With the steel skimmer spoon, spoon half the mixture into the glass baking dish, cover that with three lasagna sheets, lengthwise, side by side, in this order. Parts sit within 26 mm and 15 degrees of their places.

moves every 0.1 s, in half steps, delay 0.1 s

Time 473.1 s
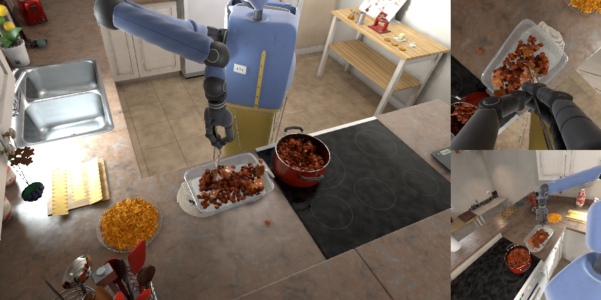C545 R503710472512599498413511548000t500502673i515501676m485506677e404611536

hold
R503496501
hold
R505490503
R515464506500492500500e517460518
R526436508502484499500e531436528
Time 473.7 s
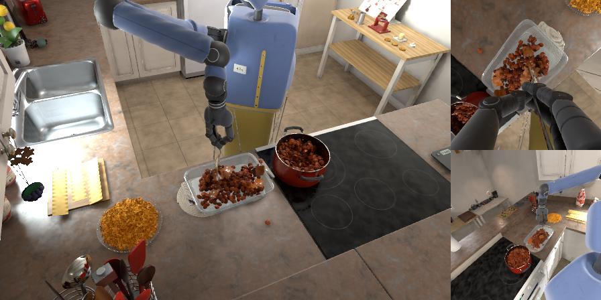C545 R504707472512599499412511546000t500502673i515501676m485506677e406607537

R543430515501474497500e535446516
R556448517501466497500e534470499
R560468516503462497500e536480488
R558480516503462497500
R558482516503464497500
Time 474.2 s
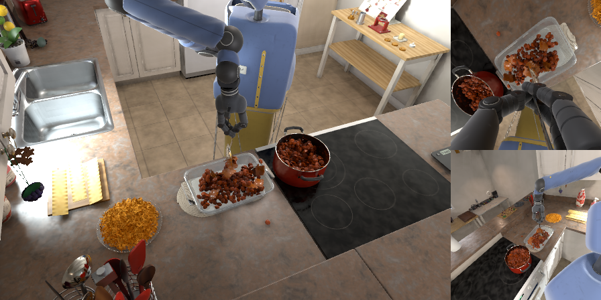C545 R516695475514599504403513521000t500502673i515501676m485506677e415598538

R559482518503464497500
R561482517503462497500
R560482516503462497500
R560484516503462495500
R558484516503464495500
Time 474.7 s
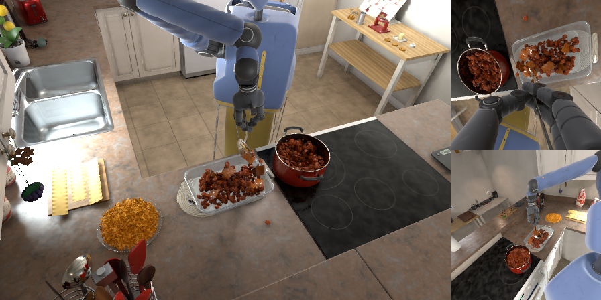C545 R531691479514598511402515487000t500502673i515501676m485506677e427593533

R558482516501464497500
R561482517501462497500e557476489
R565484516503462497500e560478490
R568484515503464497500e562482490
R576488519503464497500e569486485
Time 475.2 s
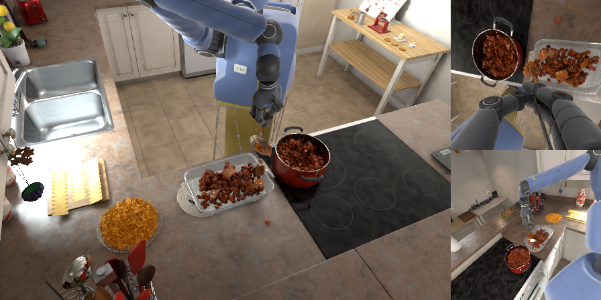C545 R548687484512598519414519452000t500502673i515501676m485506677e445587530

R588492523503464495500e576488483
R600500527503466495500
R605504528501468497500
R605508528501470497500
R598514526501472497500
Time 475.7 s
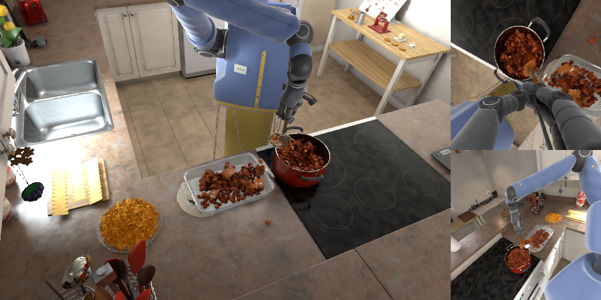C545 R571687490508597523432522430000t500502673i515501676m485506677e464584526

R565536518501482497500
R531556511501492497500
R508568504
R501570502499500498500
R499570503
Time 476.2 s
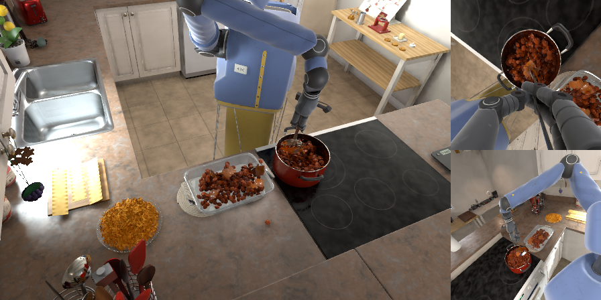C545 R583701492506597525441524423000t500502673i515501676m485506677e477589519

R502564506498504501500
R503544509500516500500e475552462
R501522515500530500500e459552467
R497512516498536501500e456542477
R498506518498538501500
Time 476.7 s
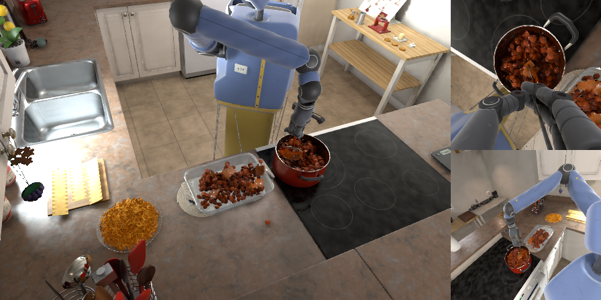C545 R583712494511596525431525432000t500501673i515501676m485506677e472601511

R501502521499538503500
R503502522499538503500
R505500521501538502500
R505500521503540501500
R508498518502540499500
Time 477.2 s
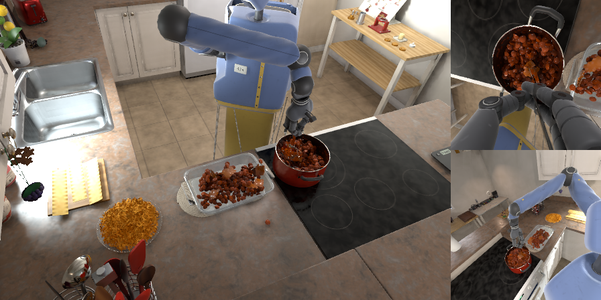C545 R583713498517597518412523459000t500502673i515501676m485506677e463608508

R509500520504538499500
R511498521504538499500
R513498521506540498500
R513498519506540498500
R514498516506538498500
